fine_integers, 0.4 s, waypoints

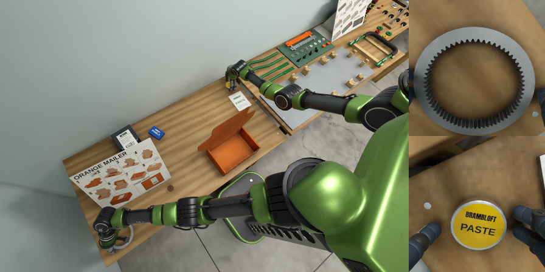R 756 -250 839, 0 0 -100, -94 34 0, 76, tips 0 -47 145, 12 45 147, -12 46 147. L 345 777 837, 0 0 -100, -65 76 0, 126, tips 0 75 146, 12 -74 147, -12 -74 147. Base. Camera 188 445 1885, 30 -28 -91, -59 -81 5
75619,-25034,83917,18104,-25660,-53,7556,0,-4701,14529,1151,4543,14652,-1152,4588,14670,34539,77728,83722,10861,-29468,-3,12610,0,7470,14579,1151,-7395,14665,-1152,-7387,14681,0,0,0

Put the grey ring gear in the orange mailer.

75615,-24993,83786,18109,-25676,-41,5237,0,-3458,14530,1152,3317,14652,-1151,3361,14670,34573,77708,83570,10872,-29481,-19,11072,0,6418,14736,1152,-6435,14775,-1152,-6430,14789,8,-3,-2
